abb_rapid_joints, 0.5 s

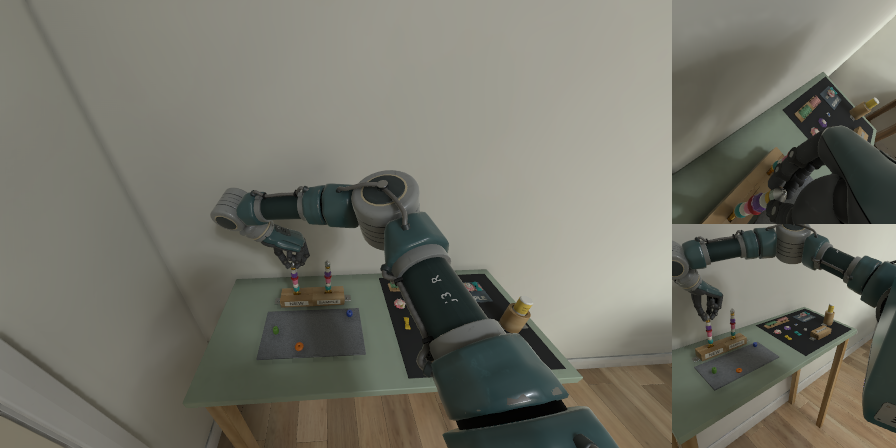R joints 105 13 -113 68 88 -108 141, 617 -102 155, 0 -1 -100, -4 -100 1, 7, tips 15 35 125, 24 58 126, 6 57 125, -10 43 56, -22 41 51. Torso joints 630. Base. Camera 138 -36 573, 79 -32 -53, -38 -93 0
MoveAbsJ [104.9,13.0,-112.5,68.2,87.9,-108.3,141.5], vmax, fine, tool0;
g_MoveTo 6.9;
Set_thumb [15.2,35.4,124.7];
Set_index [23.8,57.5,126.2];
Set_middle [5.6,57.0,124.9];
Set_ring [-10.4,42.9,55.8];
Set_little [-21.9,41.4,51.3];
Set_torso [629.8];
Set_base [0.0,0.0,0.0];

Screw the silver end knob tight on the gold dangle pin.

MoveAbsJ [104.8,12.9,-112.5,68.2,87.8,-108.2,141.3], vmax, fine, tool0;
g_MoveTo 13.2;
Set_thumb [14.9,31.6,125.0];
Set_index [23.6,60.1,126.3];
Set_middle [5.6,60.9,125.2];
Set_ring [-10.5,43.2,55.3];
Set_little [-21.1,40.6,52.1];
Set_base [-0.1,0.1,0.0];
